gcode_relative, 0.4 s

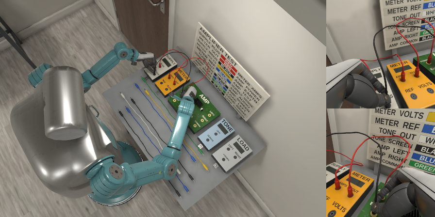R 581 -12 86, -5 52 -85, 99 10 0, 0, tips 15 37 124, 17 55 126, 6 44 72. L 534 195 87, 6 -53 -85, -99 -11 0, 0, tips 15 -36 125, 17 -52 126, 6 -43 71. Base. Camera 156 -425 1348, 21 30 -93, 81 -58 0

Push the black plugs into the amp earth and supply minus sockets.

T1 G91 G1 X-0.6 Y-1.0 Z-16.6
T1 M100 (thumb) -0.8 -3.5 0.8
T1 M100 (index) -0.9 3.2 1.7
T1 M100 (middle) 0.0 0.2 -4.5
T2 G91 G1 X-0.1 Y1.1 Z-15.9
T2 M100 (thumb) 0.3 -2.3 -1.4
T2 M100 (index) 0.3 1.2 -1.0
T2 M100 (middle) 0.0 -0.1 -3.9
